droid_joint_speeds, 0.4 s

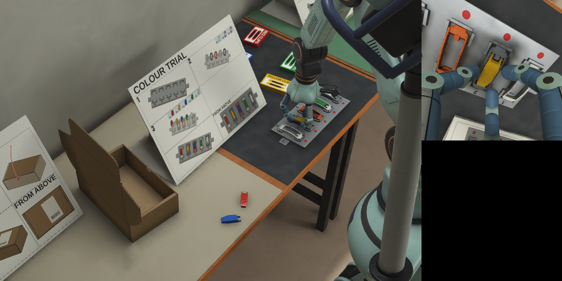R joints 25 34 117 8 23 -119, 377 -187 838, 0 0 -100, 6 100 0, 31, tips 0 -25 146, 20 11 146, -20 12 146. Torso joints 289. Base. Camera -268 1051 2131, 43 -55 -71, -78 -62 0

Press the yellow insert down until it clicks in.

[0.03, -0.11, 0.02, -0.02, 0.10, -0.01, 0.76, 0.000, 0.000, 0.000, 0.000, 0.000, 0.000, -0.002, 0.000, 0.002, 0.000, 0.000, 0.000, 0.000]
